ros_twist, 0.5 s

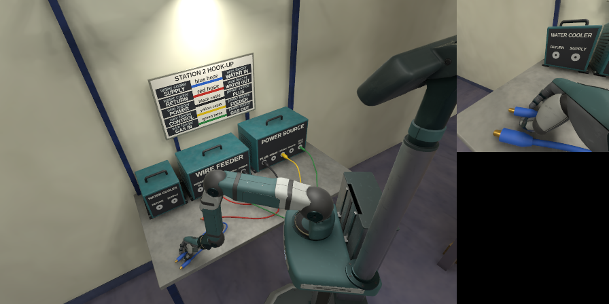R 630 -44 864, 49 41 -77, 68 -73 4, 13, tips 18 27 125, 15 68 126, 6 43 74. Base. Camera 207 580 1977, 16 -79 -59, -99 -13 -10

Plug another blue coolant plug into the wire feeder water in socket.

twist: {linear: {x: 0.000, y: 0.000, z: 0.000}, angular: {x: 0.00, y: 0.00, z: 0.00}}
gripper: {position: 0.000}
thumb: {thumb_x: -0.001, thumb_y: 0.011, thumb_z: 0.000}
index: {index_x: 0.003, index_y: -0.022, index_z: -0.001}
middle: {middle_x: 0.000, middle_y: 0.000, middle_z: 0.000}
cmd_vel: {linear: {x: 0.000, y: 0.000}, angular: {z: 0.000}}
